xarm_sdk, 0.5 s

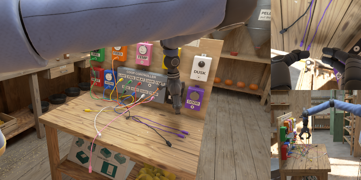R 838 -444 110, 10 -24 -97, 92 39 0, 34, tips 0 -29 159, 15 27 160, -15 28 160. Base. Camera -6 -683 542, 80 48 -37, 54 -84 8
arm.set_servo_cartesian([838.0, -444.1, 110.4, 179.8, 14.9, 113.2])
arm.set_gripper_position(190)
arm.move_thumb(0.0, -29.1, 158.9)
arm.move_index(15.2, 27.2, 159.6)
arm.move_middle(-15.2, 27.8, 159.7)
base.move(0.0, 0.0, 0.0)

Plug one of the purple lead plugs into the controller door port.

arm.set_servo_cartesian([823.7, -492.4, 50.0, 179.9, 15.4, 77.5])
arm.set_gripper_position(189)
arm.move_thumb(0.0, -29.8, 159.8)
arm.move_index(15.2, 27.0, 159.7)
arm.move_middle(-15.2, 28.0, 159.7)
